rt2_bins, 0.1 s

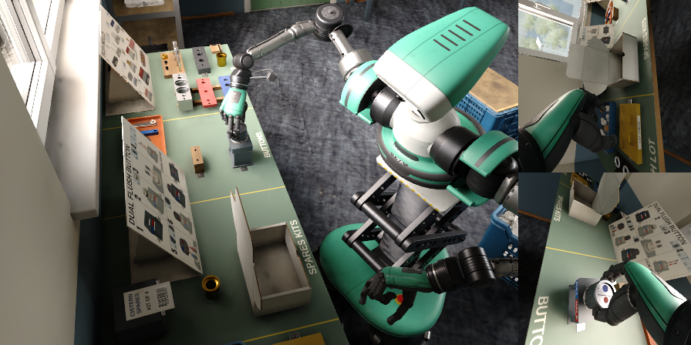R 430 -443 127, -1 -1 -100, 78 62 -1, 50, tips 15 13 124, 24 78 126, 7 79 125, -10 43 56, -22 42 51. L 534 297 178, 58 9 -81, -32 94 -13, 34, tips 15 -13 125, 15 -81 126, 6 -43 74, -10 -40 66, -21 -39 60. Base. Camera 1009 541 1047, -40 -59 -70, -83 55 0

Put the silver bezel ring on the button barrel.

0 128 128 129 128 128 91 163 128 128 128 128 128 128 128 128 128 128 128 128 128 128 128 128 128 128 128 128 128 165 128 128 128 128 128 128 128 128 128 128 128 128 128 128 128 128 128 128
